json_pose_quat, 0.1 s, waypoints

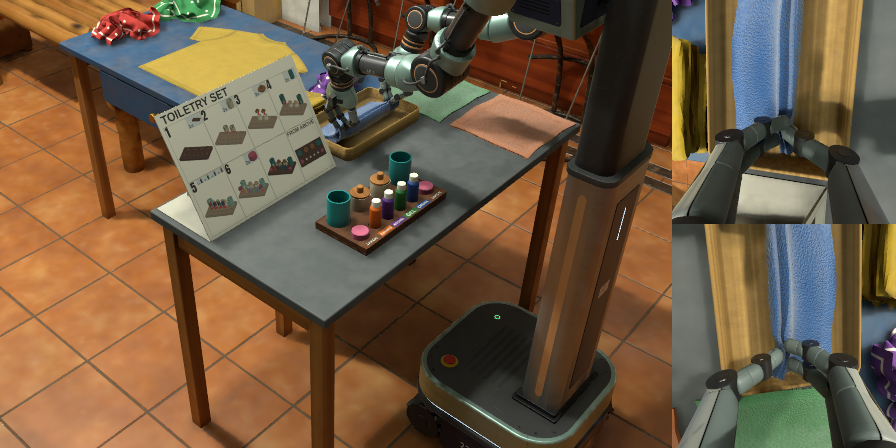R 566 -100 64, 18 25 -95, 98 0 19, 1, tips 0 -9 144, 12 8 145, -12 9 146. L 565 99 63, 18 -25 -95, -98 0 -19, 0, tips 0 6 143, 12 -2 143, -12 -10 146. Base. Camera -659 1477 1117, 54 -59 -60, -74 -67 1
{"right": {"position": [0.566, -0.100, 0.064], "rotation": [0.022, -0.688, -0.708, -0.155], "gripper": 0.001, "thumb": [0.000, -0.009, 0.144], "index": [0.012, 0.008, 0.145], "middle": [-0.012, 0.009, 0.146]}, "left": {"position": [0.565, 0.099, 0.063], "rotation": [0.022, 0.691, -0.706, 0.155], "gripper": 0.000, "thumb": [0.000, 0.006, 0.143], "index": [0.012, -0.002, 0.143], "middle": [-0.012, -0.010, 0.146]}, "base": [0.000, 0.000, 0.000]}

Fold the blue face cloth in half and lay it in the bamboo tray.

{"right": {"position": [0.551, -0.100, 0.057], "rotation": [0.024, -0.689, -0.708, -0.151], "gripper": 0.000, "thumb": [0.000, 0.007, 0.135], "index": [0.012, -0.005, 0.139], "middle": [-0.012, -0.004, 0.140]}, "left": {"position": [0.551, 0.099, 0.057], "rotation": [0.025, 0.691, -0.706, 0.152], "thumb": [0.000, -0.008, 0.135], "index": [0.012, 0.003, 0.140], "middle": [-0.012, 0.005, 0.139]}}
